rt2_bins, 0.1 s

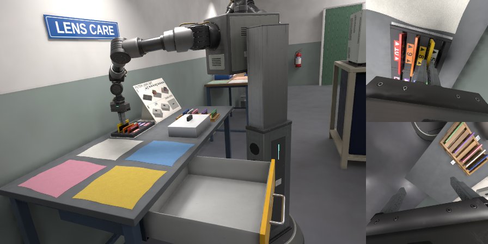R 462 -172 1125, 0 -1 -100, 1 100 -1, 110. L 508 552 919, 0 0 -100, 82 57 0, 5. Base. Camera -895 945 1288, 83 -48 -28, -52 -85 -10

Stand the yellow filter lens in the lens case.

0 128 128 128 128 128 128 0 129 128 127 128 128 128 255 128 128 128
